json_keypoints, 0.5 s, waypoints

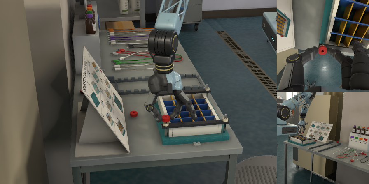R 602 518 994, -4 -1 -100, -95 -32 5, 25, tips 0 -26 175, 30 99 175, 0 22 177, -30 95 176. Base. Camera 571 1829 1736, 9 -89 -44, -100 -9 -2
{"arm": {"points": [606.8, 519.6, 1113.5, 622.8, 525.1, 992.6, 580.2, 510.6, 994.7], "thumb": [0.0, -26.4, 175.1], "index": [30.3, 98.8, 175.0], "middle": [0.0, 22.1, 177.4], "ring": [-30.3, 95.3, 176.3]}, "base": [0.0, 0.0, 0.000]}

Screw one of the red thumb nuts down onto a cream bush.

{"arm": {"points": [606.8, 519.5, 1111.5, 616.0, 522.8, 990.9, 587.1, 512.9, 992.3], "thumb": [0.0, -13.0, 170.5], "index": [30.3, 99.5, 174.6], "middle": [0.0, 1.4, 169.5], "ring": [-30.3, 95.4, 176.4]}, "base": [-0.2, 0.0, 0.000]}
